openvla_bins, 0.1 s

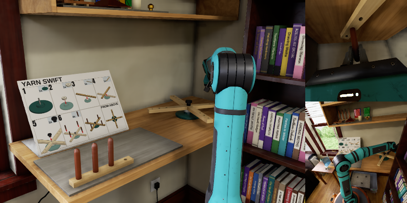R 359 -55 1510, 28 54 79, -90 -14 42, 17. Camera 481, 2 -96 -28

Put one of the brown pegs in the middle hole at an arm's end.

128 128 128 128 128 128 97
